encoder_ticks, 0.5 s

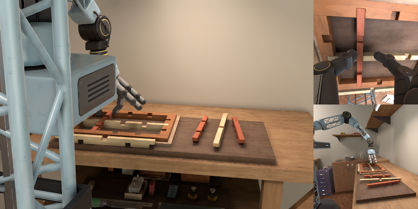R joints -38 60 -34 96 38 37 70, 741 147 918, 2 -12 -99, 13 -98 12, 35, tips 0 -30 176, 30 123 158, 0 28 178, -30 121 161. Torso joints 667. Base. Camera -465 -375 1308, 93 26 -27, 28 -96 1
1610,2728,1666,3136,2476,2471,2847,35,0,-30,176,30,123,158,0,28,178,-30,121,161,667,0,0,2048

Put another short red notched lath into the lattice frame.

1704,2700,1660,3178,2465,2446,2768,37,0,-31,176,30,125,156,0,29,178,-30,123,158,667,0,0,2048
